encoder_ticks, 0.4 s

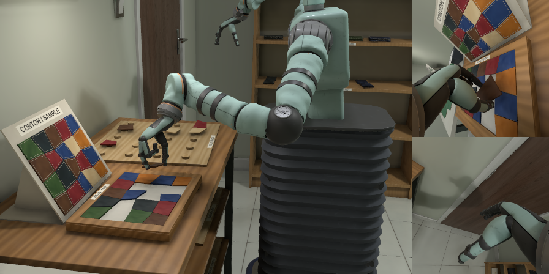R joints 31 141 -25 140 102 -51 91, 360 -376 275, 0 0 -100, 91 -42 0, 81, tips 13 -10 103, 18 89 104, 3 90 105. L joints 11 58 -3 114 64 -126 101, 412 492 72, -19 21 -96, -70 -71 -1, 22, tips 13 -16 105, 13 -62 106, 5 -38 54. Torso joints 251. Base. Camera 88 1537 486, 18 -94 -30, -98 -18 0
2401,3656,1765,3636,3204,1467,3079,81,13,-10,103,18,89,104,3,90,105,2176,2710,2017,3343,2777,609,3196,22,13,-16,105,13,-62,106,5,-38,54,251,0,0,2048

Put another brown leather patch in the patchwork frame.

2403,3657,1764,3636,3205,1468,3078,81,13,-10,103,18,89,104,3,90,105,2233,2663,2060,3139,2789,463,3389,6,14,-23,104,14,-55,105,5,-38,54,251,0,0,2048
